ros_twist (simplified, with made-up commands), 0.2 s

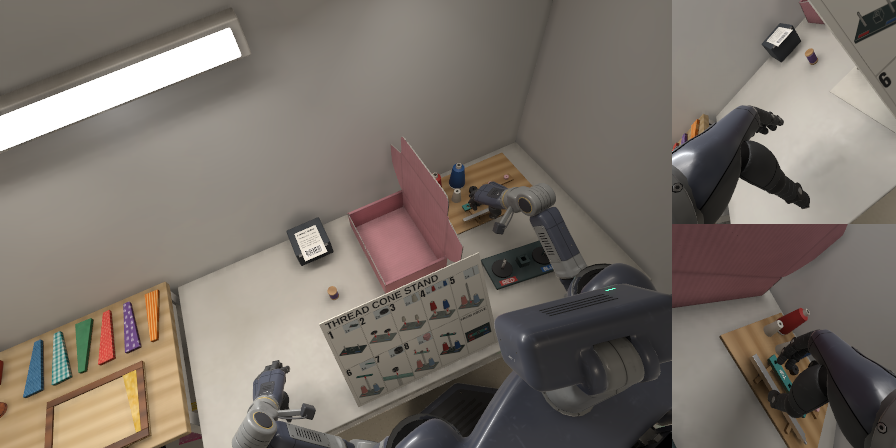R 488 -385 96, 13 -18 -98, 98 18 10, 38, tips 15 20 124, 23 73 125, 6 74 125, -10 40 66, -21 39 60. L 400 381 125, 0 0 -100, -90 43 0, 96, tips 15 12 123, 21 -106 124, 4 -106 125, -13 -107 122, -28 -104 102. Base. Camera 59 242 1151, 54 -20 -82, -56 -81 -18

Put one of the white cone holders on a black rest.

right_twist: {linear: {x: 0.104, y: 0.028, z: 0.007}, angular: {x: -0.12, y: 0.04, z: 0.69}}
right_gripper: {position: 0.039}
right_thumb: {thumb_x: 0.000, thumb_y: 0.000, thumb_z: 0.000}
right_index: {index_x: 0.000, index_y: 0.000, index_z: 0.000}
right_middle: {middle_x: 0.000, middle_y: 0.000, middle_z: 0.000}
right_ring: {ring_x: 0.000, ring_y: 0.000, ring_z: 0.000}
right_little: {little_x: 0.000, little_y: 0.000, little_z: 0.000}
left_twist: {linear: {x: 0.000, y: 0.000, z: 0.000}, angular: {x: 0.00, y: 0.00, z: 0.00}}
left_gripper: {position: 0.096}
left_thumb: {thumb_x: 0.000, thumb_y: 0.000, thumb_z: 0.000}
left_index: {index_x: 0.000, index_y: 0.000, index_z: 0.000}
left_middle: {middle_x: 0.000, middle_y: 0.000, middle_z: 0.000}
left_ring: {ring_x: 0.000, ring_y: 0.000, ring_z: 0.000}
left_little: {little_x: 0.000, little_y: 0.000, little_z: 0.000}
cmd_vel: {linear: {x: 0.000, y: 0.000}, angular: {z: 0.00}}
